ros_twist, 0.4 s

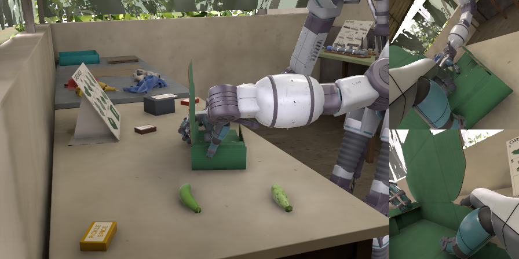R 624 -259 799, 34 77 -54, 92 -14 38, 48, tips 34 30 152, 30 99 155, 6 96 155. L 723 -24 860, 8 -42 -90, 58 76 -30, 61, tips 22 -17 153, 30 -100 154, 5 -97 154. Base. Camera 1410 1059 1285, -48 -83 -28, -86 51 -3

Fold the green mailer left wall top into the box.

right_twist: {linear: {x: 0.001, y: 0.001, z: 0.001}, angular: {x: 0.00, y: 0.00, z: 0.00}}
right_gripper: {position: 0.095}
right_thumb: {thumb_x: -0.022, thumb_y: -0.056, thumb_z: -0.006}
right_index: {index_x: -0.001, index_y: 0.025, index_z: 0.000}
right_middle: {middle_x: 0.000, middle_y: 0.018, middle_z: 0.000}
left_twist: {linear: {x: 0.005, y: -0.006, z: 0.017}, angular: {x: -0.11, y: 0.54, z: -0.15}}
left_gripper: {position: 0.055}
left_thumb: {thumb_x: 0.001, thumb_y: -0.012, thumb_z: 0.000}
left_index: {index_x: 0.000, index_y: 0.003, index_z: 0.000}
left_middle: {middle_x: 0.000, middle_y: 0.003, middle_z: 0.000}
cmd_vel: {linear: {x: 0.000, y: 0.000}, angular: {z: 0.000}}
